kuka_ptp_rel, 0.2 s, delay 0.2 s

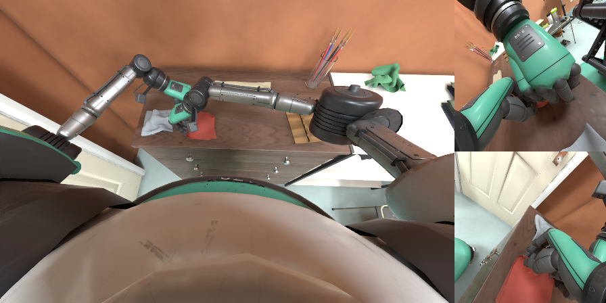R joints 63 1 -92 75 74 -48 -20, 360 200 200, 1 -5 -100, -3 100 -5, 1, tips 13 36 125, 21 52 126, 4 52 126, -13 47 122, -28 49 109. L joints 30 43 -36 82 89 -75 -76, 448 202 200, -1 -7 -100, -2 100 -7, 0, tips 15 -36 126, 22 -51 126, 4 -52 124, -13 -47 121, -27 -49 109. Torso joints 356. Base. Head 6 66. Camera 72 6 721, 38 4 -92, 10 -99 0

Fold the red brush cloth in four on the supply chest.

R: PTP_REL {A1 -0.64, A2 -1.70, A3 -0.06, A4 -2.56, A5 0.18, A6 0.45, A7 -1.01}
R: GRIP(0.0)
L: PTP_REL {A1 -0.34, A2 0.04, A3 0.22, A4 -1.36, A5 0.32, A6 0.03, A7 -1.63}
L: GRIP(0.0)
